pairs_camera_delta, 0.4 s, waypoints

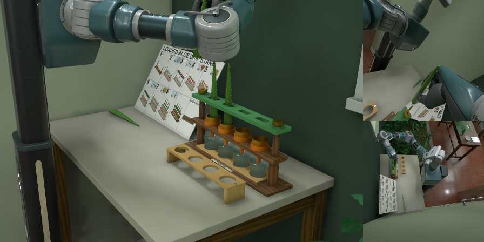R 61 -281 1263, -26 86 44, -85 -42 32, 9, tips 14 30 124, 15 65 125, 7 44 69, -10 41 62, -21 39 56. Base. Camera 595, 1 -94 -35

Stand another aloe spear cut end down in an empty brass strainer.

position x=+77 y=+0 z=-68 rotation rx=-14.2 ry=+15.1 rz=+5.6 grip=-9 thumb thumb_x=+0 thumb_y=+3 thumb_z=-1 index index_x=+0 index_y=-4 index_z=-1 middle middle_x=+0 middle_y=+0 middle_z=+0 ring ring_x=+0 ring_y=+0 ring_z=+0 little little_x=+0 little_y=+0 little_z=+0 | base forward=+0 left=+0 turn_left=+0.0
